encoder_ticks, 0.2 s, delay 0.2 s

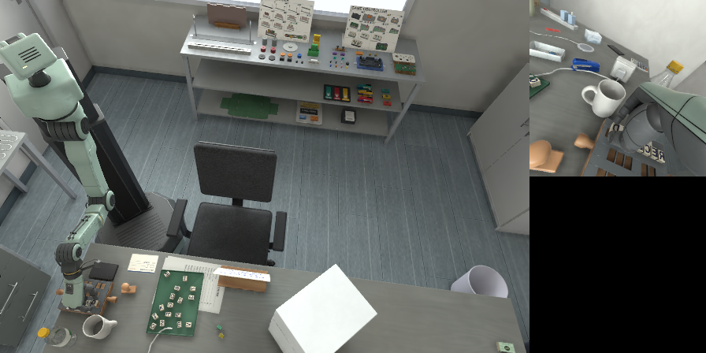R joints 31 10 113 0 -85 17, 567 -259 81, 13 13 -98, 71 -70 0, 7, tips 20 37 148, 21 73 150, 8 54 76, -13 52 67. Torso joints 578. Base. Camera 1165 103 1500, -43 35 -84, 57 82 5
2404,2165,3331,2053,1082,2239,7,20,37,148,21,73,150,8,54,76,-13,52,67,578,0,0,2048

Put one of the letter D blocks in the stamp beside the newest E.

2404,2160,3323,2050,1096,2237,0,21,49,145,23,60,146,8,53,76,-13,52,67,578,0,0,2048
